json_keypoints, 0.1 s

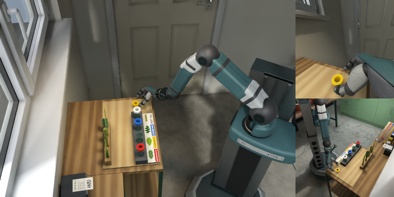R 47 -643 49, 48 -54 -69, -75 -66 0, 34, tips 15 13 124, 16 80 126, 7 44 74. Base. Camera 1089 19 1358, -60 -35 -72, -50 87 0
{"arm": {"points": [-11.1, -577.7, 132.1, 67.1, -624.7, 49.6, 26.6, -660.6, 49.4], "thumb": [15.4, 13.0, 124.3], "index": [15.5, 80.4, 125.5], "middle": [6.6, 43.7, 73.7]}, "base": [0.0, 0.0, 0.000]}

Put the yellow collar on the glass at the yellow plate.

{"arm": {"points": [-3.3, -587.5, 116.1, 74.3, -634.5, 33.6, 36.9, -668.6, 33.4], "thumb": [15.4, 14.9, 124.2], "index": [15.5, 78.6, 125.5], "middle": [6.6, 43.7, 72.9]}, "base": [-0.2, 0.0, 0.000]}
